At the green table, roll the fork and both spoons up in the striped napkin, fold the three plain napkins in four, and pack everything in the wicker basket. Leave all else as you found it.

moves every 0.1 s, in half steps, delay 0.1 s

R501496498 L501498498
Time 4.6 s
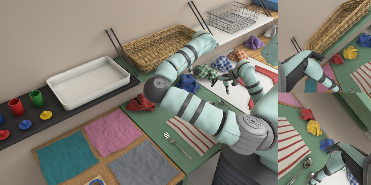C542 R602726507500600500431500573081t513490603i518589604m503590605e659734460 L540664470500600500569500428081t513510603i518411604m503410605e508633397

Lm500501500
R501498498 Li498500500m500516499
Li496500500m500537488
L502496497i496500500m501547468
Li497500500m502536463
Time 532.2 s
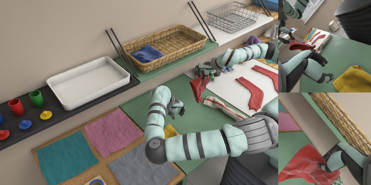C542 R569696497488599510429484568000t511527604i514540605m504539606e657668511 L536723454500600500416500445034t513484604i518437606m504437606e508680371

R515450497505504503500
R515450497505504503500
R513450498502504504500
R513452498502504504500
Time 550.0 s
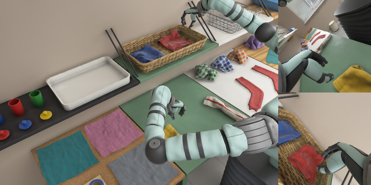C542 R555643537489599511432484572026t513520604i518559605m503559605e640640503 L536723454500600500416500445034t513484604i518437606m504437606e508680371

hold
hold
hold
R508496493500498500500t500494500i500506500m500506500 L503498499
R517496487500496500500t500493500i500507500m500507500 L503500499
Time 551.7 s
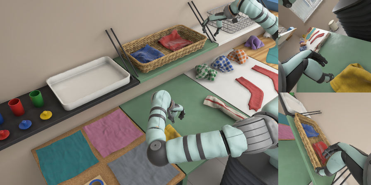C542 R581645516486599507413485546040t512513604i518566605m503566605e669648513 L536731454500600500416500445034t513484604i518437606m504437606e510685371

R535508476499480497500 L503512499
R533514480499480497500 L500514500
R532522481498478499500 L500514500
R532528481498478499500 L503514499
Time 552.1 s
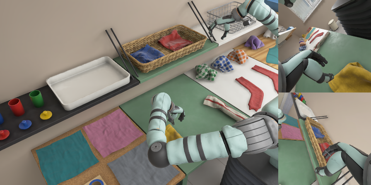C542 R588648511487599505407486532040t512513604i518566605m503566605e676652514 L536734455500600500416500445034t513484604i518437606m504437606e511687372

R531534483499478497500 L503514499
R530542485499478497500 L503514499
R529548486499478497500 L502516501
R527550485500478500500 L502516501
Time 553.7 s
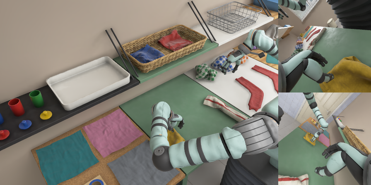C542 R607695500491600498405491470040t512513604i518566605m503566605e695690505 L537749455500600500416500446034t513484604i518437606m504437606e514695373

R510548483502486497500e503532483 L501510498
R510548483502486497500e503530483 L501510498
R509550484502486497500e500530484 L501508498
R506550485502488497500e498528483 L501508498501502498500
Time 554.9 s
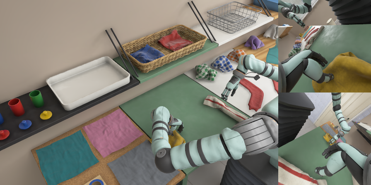C542 R610728490499600500417499444040t512513604i518566605m503566605e696707493 L537756455501600501415501447034t513484604i518437606m504437606e517699374

hold
R501498498
L500498500
hold
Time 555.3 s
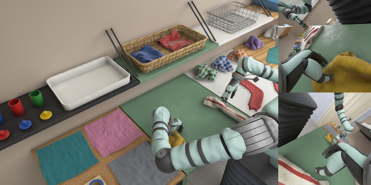C542 R610730490500600500418500442040t512513604i518566605m503566605e696708493 L537757455501600501415501447034t513484604i518437606m504437606e517699374

hold
R501498498
L501500498503500499500
L501506498504498498500
L501508498502498497500
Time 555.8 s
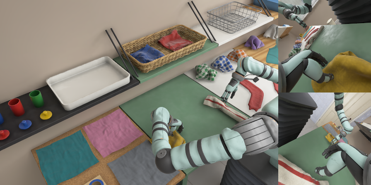C542 R610730490500600500418500442040t512513604i518566605m503566605e695708493 L537757456501600502416502447034t513484604i518437606m504437606e517699374

hold
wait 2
L501498498
L501500498
L503502499
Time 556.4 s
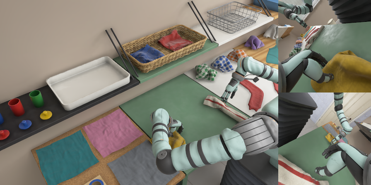C542 R610730490500600500418500442040t512513604i518566605m503566605e695708493 L537758456503600502416503446034t513484604i518437606m504437606e518700373

L503502499
L501502498
L501502498
L501502498
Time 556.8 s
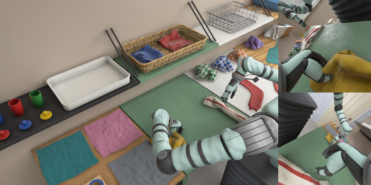C542 R610730490500600500418500442040t512513604i518566605m503566605e695708493 L537760456503600502416503446034t513484604i518437606m504437606e518701374

hold
hold
hold
Lt500495501i500506500m500506500
L499500497
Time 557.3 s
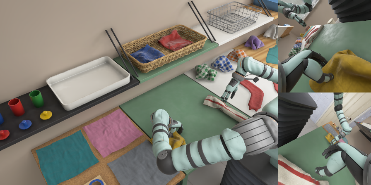C542 R610730490500600500418500442040t512513604i518566605m503566605e695708493 L537760456502600502416503446034t513483604i518437606m504437606e518701374

Lt500495500i500506499m500506499
L499502497t500493500i500507500m500506500
L498502496m500506500
L498502496t500494500i500505500
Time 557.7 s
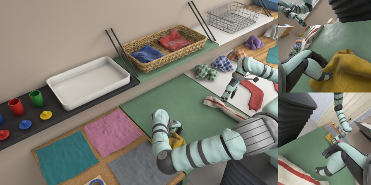C542 R610730490500600500418500442040t512513604i518566605m503566605e695708493 L536760455502600502416503446020t513478605i518446606m504446606e518701373

L498502496t500493499i500507499m500506499
L498502496t500493499i500507499m500506499
L498504496t500493500m500506500
L499502495t500494500i500505500m500505500
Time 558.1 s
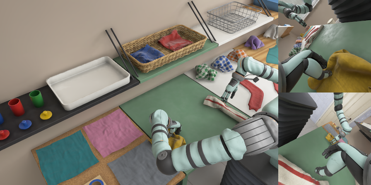C542 R610730490500600500418500442040t512513604i518566605m503566605e695708493 L535760455503600502416503446009t513474605i518453605m504452605e518701373

L499502495t500499499i500504500m500505500
Li500505500m500506499
L498502496t500501499i500505499m500506499
L496502495i500506498m500506499
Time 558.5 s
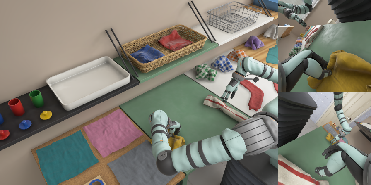C542 R610730490500600500418500442040t512513604i518566605m503566605e695708493 L535760454503600502416503446004t513473604i518456606m504456606e518701373

Lm500506499
Lt500494499i499503499m500502499
L499504497t501487497i498506498m500503498
Lt502483495i498509496m500504497
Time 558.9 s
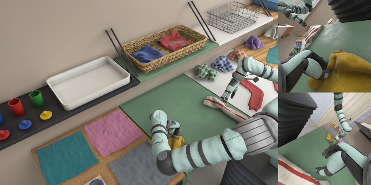C542 R610730490500600500418500442040t512513604i518566605m503566605e695708493 L534760454503600502416503446002t513473604i518458605m504458606e518701372

Li499510496m500505497
Lt502485495i499511495m500506497
hold
Lm501506497
L499502497
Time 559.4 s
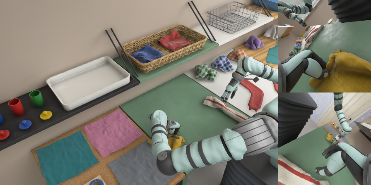C542 R610730490500600500418500442040t512513604i518566605m503566605e695708493 L534760454503600502416503446000t512471604i515459605m503459605e518701372

L501500498499502502500t502485495
L503496499497502505500
L504490500496500507500
L508486502495500509500
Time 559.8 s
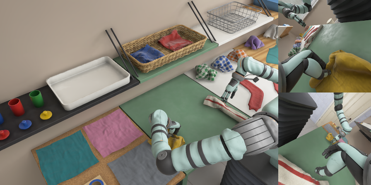C542 R610730490500600500418500442040t512513604i518566605m503566605e695708493 L535759454500600501415500447000t512471604i514459605m504459605e517700373

L511484504494500510500
L515486506492500509500
L518492508492500509500
L524496511494500510500
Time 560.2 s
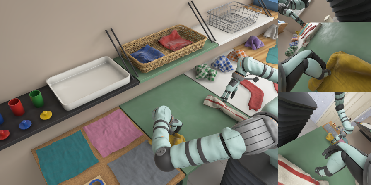C542 R610730490500600500418500442040t512513604i518566605m503566605e695708493 L536757455494600496416493447000t512471604i514459605m504459605e516698375

L527496513495500509500
L529494514495500509500
L532496516495498509500
L532496516495498509500
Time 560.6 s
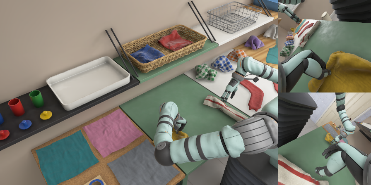C542 R610730490500600500418500442040t512513604i518566605m503566605e695708493 L542757459486599491417483447000t512471604i514459605m504459605e517697383

L532496516495500509500
L531496518496500507500
L530498515497500505500
L529498514497500505500
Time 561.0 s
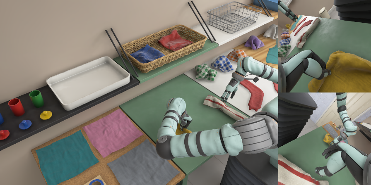C542 R610730490500600500418500442040t512513604i518566605m503566605e695708493 L549757463480597487418476447000t512471604i514459605m504459605e519697389

L527498513498500503500
L527498513499500502500
L527498513499500502500
L527498513498500503500
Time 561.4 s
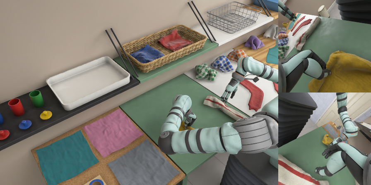C542 R610730490500600500418500442040t512513604i518566605m503566605e695708493 L554757465478596486419474448000t512471604i514459605m504459605e521698394

L527500513
L529500514499500502500
L526500515498500503500
L525500512
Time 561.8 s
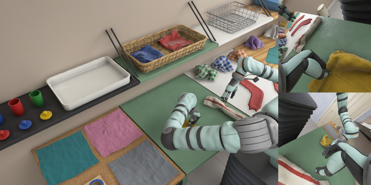C542 R610730490500600500418500442040t512513604i518566605m503566605e695708493 L561757469476596484420471448000t512471604i514459605m504459605e525698401

L524500511499498502500
L518498508
L511498504499500502500
L506498501
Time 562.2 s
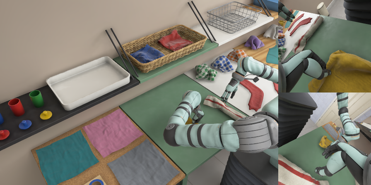C542 R610730490500600500418500442040t512513604i518566605m503566605e695708493 L565758472474595483420469448000t512471604i514459605m504459605e527699404

hold
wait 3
L499498497
L498498496
hold
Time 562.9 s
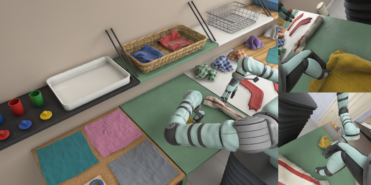C542 R610730490500600500418500442040t512513604i518566605m503566605e695708493 L565758472474595483420469448000t512471604i514459605m504459605e527699404

hold
hold
L501496498502500497500t502487496i502509497m500503498
L501494498505500496500t501495498i503499499m500494499
L499494497505500496500t501505500i502487501m500486500
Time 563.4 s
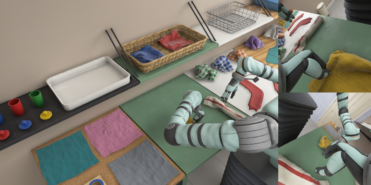C542 R610730490500600500418500442040t512513604i518566605m503566605e695708493 L565758472475595483420470448000t512471604i515459605m503459605e527699404

L500494496503500495500t500509500i502482501m500484500
Lt500510501i501484500m500487501
L501496498501500498500i501492500
Lt500502500
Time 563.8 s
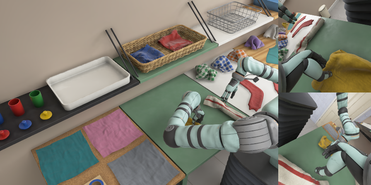C542 R610730490500600500418500442040t512513604i518566605m503566605e695708493 L565757472478596485419473447024t513479604i518442605m503443605e526699402

hold
Li500501500
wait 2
L501492498501500498500t500506501i500495500m500495500
L501486498t500507500i500493500m500493500
L501478498503500495500
